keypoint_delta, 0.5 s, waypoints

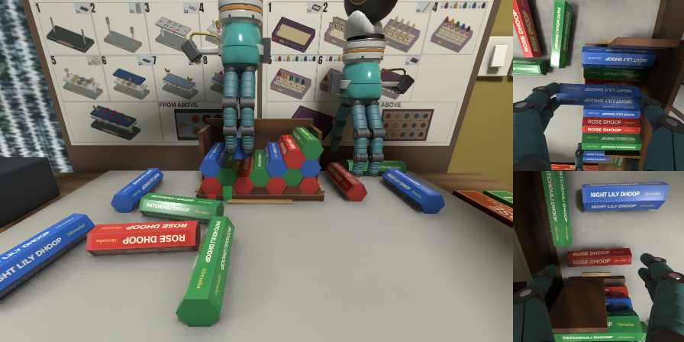R 164 115 391, 0 100 0, 2 0 -100, 120, tips 0 -70 146, 12 68 147, -12 67 147. L -22 71 366, 0 100 0, 2 0 100, 110, tips 0 64 146, 12 -63 147, -12 -63 147. Base. Head 0 21. Camera 192, 0 35 94, 100 0 0

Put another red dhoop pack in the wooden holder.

R499502499502499497501500506t500501500i500500500 L501514500499500487501501515t500490502i500509502m500507502 B500500500 E500499
